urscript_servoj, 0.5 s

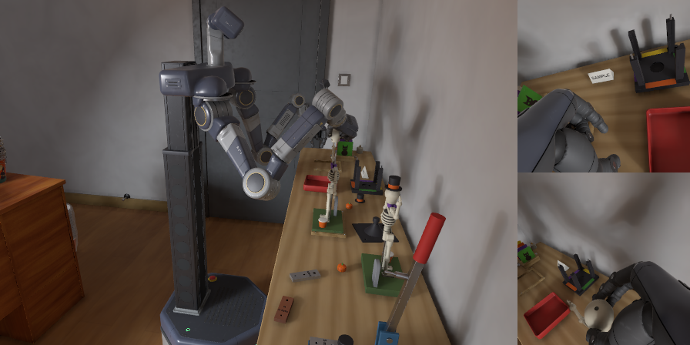R joints 36 58 -31 93 83 -94 29, 490 -108 349, -29 66 -70, 92 40 0, 32, tips 15 22 124, 23 69 126, 6 68 125, -10 42 56, -22 42 51. L joints 35 25 -2 117 14 -109 4, 426 359 176, 1 -19 -98, -91 -42 7, 18, tips 14 -24 124, 15 -70 126, 6 -43 74, -10 -40 66, -21 -39 60. Torso joints 600. Base. Camera 434 -1328 648, -16 92 -35, 98 18 1
servoj([0.6351, 1.0120, -0.5496, 1.6306, 1.4463, -1.6428, 0.4986]) # right
rq_move(171) # right
set_thumb([0.015, 0.022, 0.124]) # right
set_index([0.023, 0.069, 0.126]) # right
set_middle([0.006, 0.068, 0.125]) # right
set_ring([-0.010, 0.042, 0.056]) # right
set_little([-0.022, 0.042, 0.051]) # right
servoj([0.6136, 0.4295, -0.0366, 2.0390, 0.2445, -1.8973, 0.0669]) # left
rq_move(208) # left
set_thumb([0.014, -0.024, 0.124]) # left
set_index([0.015, -0.070, 0.126]) # left
set_middle([0.006, -0.043, 0.074]) # left
set_ring([-0.010, -0.040, 0.066]) # left
set_little([-0.021, -0.039, 0.060]) # left
set_torso([0.600])
set_base([0.000, 0.000, 0.0000])

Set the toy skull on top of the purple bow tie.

servoj([0.6384, 0.9841, -0.5519, 1.5900, 1.4560, -1.6445, 0.4296]) # right
rq_move(210) # right
set_thumb([0.016, 0.034, 0.122]) # right
set_index([0.023, 0.063, 0.124]) # right
set_middle([0.006, 0.063, 0.124]) # right
servoj([0.6130, 0.4292, -0.0368, 2.0405, 0.2449, -1.8983, 0.0674]) # left
rq_move(207) # left
set_thumb([0.015, -0.024, 0.124]) # left
set_index([0.015, -0.070, 0.125]) # left
set_base([0.000, 0.000, 0.0002])
